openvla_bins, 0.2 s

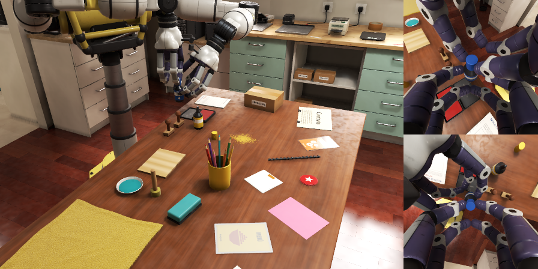R -136 -255 1558, 3 87 50, -15 49 -86, 20, tips 29 -23 234, 29 23 234, -29 12 230, -29 -12 231. L -83 -202 1598, -57 82 8, -50 -42 76, 35, tips 29 31 234, 29 -29 234, -29 -10 227, -29 10 227. Camera 739, -3 -87 -50

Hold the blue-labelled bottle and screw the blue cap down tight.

129 126 132 131 162 148 6 128 128 128 128 128 128 128 127 128 128 129 128 128 128 128 128 128 128 25 128 128 128 128 128 128 128 128 128 128 128 128
